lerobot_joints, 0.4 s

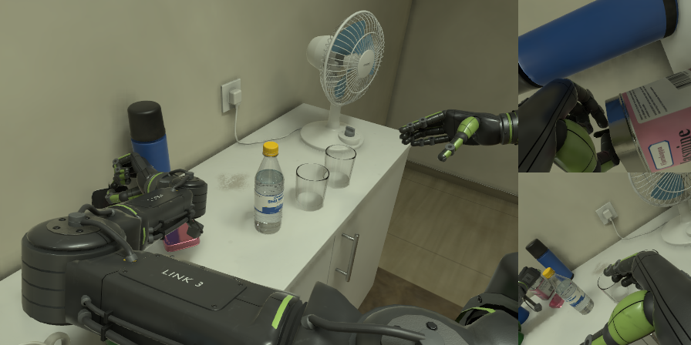R joints 122 43 -142 98 -137 -26 -45, 527 -74 236, -21 90 -37, 98 22 0, 93, tips 15 -7 125, 21 101 126, 4 100 125, -13 101 122, -28 99 105. L joints 86 60 -108 85 1 -68 35, 602 554 127, 14 95 -28, -99 11 -10, 2, tips 19 -32 107, 19 -56 108, 7 -44 69, -10 -41 61, -22 -40 55. Torso joints 379. Camera -72 346 585, 83 -13 -55, -15 -99 2
{"right_j1.pos": 122.4, "right_j2.pos": 43.3, "right_j3.pos": -141.7, "right_j4.pos": 98.4, "right_j5.pos": -136.6, "right_j6.pos": -25.8, "right_j7.pos": -45.2, "right_grip.pos": 97, "right_thumb_x.pos": 15.4, "right_thumb_y.pos": -7.3, "right_thumb_z.pos": 124.5, "right_index_x.pos": 20.9, "right_index_y.pos": 101.2, "right_index_z.pos": 125.7, "right_middle_x.pos": 3.9, "right_middle_y.pos": 100.5, "right_middle_z.pos": 125.5, "right_ring_x.pos": -12.8, "right_ring_y.pos": 100.8, "right_ring_z.pos": 122.0, "right_little_x.pos": -27.7, "right_little_y.pos": 99.4, "right_little_z.pos": 105.0, "left_j1.pos": 85.5, "left_j2.pos": 59.7, "left_j3.pos": -108.1, "left_j4.pos": 84.8, "left_j5.pos": 0.8, "left_j6.pos": -68.0, "left_j7.pos": 34.9, "left_grip.pos": 2, "left_thumb_x.pos": 18.6, "left_thumb_y.pos": -32.4, "left_thumb_z.pos": 107.1, "left_index_x.pos": 19.1, "left_index_y.pos": -55.5, "left_index_z.pos": 108.2, "left_middle_x.pos": 6.8, "left_middle_y.pos": -43.7, "left_middle_z.pos": 68.5, "left_ring_x.pos": -9.8, "left_ring_y.pos": -41.2, "left_ring_z.pos": 61.2, "left_little_x.pos": -21.6, "left_little_y.pos": -40.2, "left_little_z.pos": 55.3, "t1.pos": 379.2}

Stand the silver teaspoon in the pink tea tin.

{"right_j1.pos": 122.4, "right_j2.pos": 43.3, "right_j3.pos": -141.7, "right_j4.pos": 98.4, "right_j5.pos": -136.6, "right_j6.pos": -25.8, "right_j7.pos": -45.2, "right_grip.pos": 97, "right_thumb_x.pos": 15.3, "right_thumb_y.pos": -7.4, "right_thumb_z.pos": 124.8, "right_index_x.pos": 20.9, "right_index_y.pos": 101.2, "right_index_z.pos": 125.9, "right_middle_x.pos": 4.0, "right_middle_y.pos": 100.5, "right_middle_z.pos": 125.7, "right_ring_x.pos": -12.8, "right_ring_y.pos": 101.0, "right_ring_z.pos": 121.9, "right_little_x.pos": -28.0, "right_little_y.pos": 100.7, "right_little_z.pos": 103.8, "left_j1.pos": 86.7, "left_j2.pos": 60.6, "left_j3.pos": -107.5, "left_j4.pos": 86.7, "left_j5.pos": 1.6, "left_j6.pos": -69.0, "left_j7.pos": 33.1, "left_grip.pos": 30, "left_thumb_x.pos": 15.3, "left_thumb_y.pos": -16.8, "left_thumb_z.pos": 106.4, "left_index_x.pos": 16.1, "left_index_y.pos": -78.5, "left_index_z.pos": 107.2, "left_middle_x.pos": 5.8, "left_middle_y.pos": -43.7, "left_middle_z.pos": 73.0, "left_ring_x.pos": -9.8, "left_ring_y.pos": -40.2, "left_ring_z.pos": 64.2, "left_little_x.pos": -21.8, "left_little_y.pos": -40.1, "left_little_z.pos": 58.7, "t1.pos": 379.2}
